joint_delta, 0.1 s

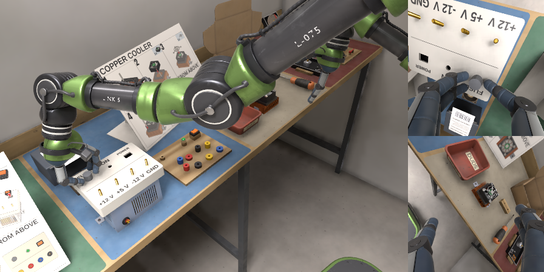R joints -14 -3 116 20 -112 31, 491 -79 172, 57 14 -81, 80 -30 51, 126, tips 0 -75 146, 12 74 147, -12 74 147. L joints 39 40 51 -26 -83 -106, 556 625 137, 9 -21 -97, -36 90 -23, 25, tips 0 22 145, 12 -20 146, -12 -21 146. Torso joints 781. Base. Camera -107 679 703, 66 -41 -63, -57 -82 -7

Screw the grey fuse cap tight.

R500500500500500500500i500500500m500500500 L499526452498356838501t500500501i500500500m500499500 B500500500
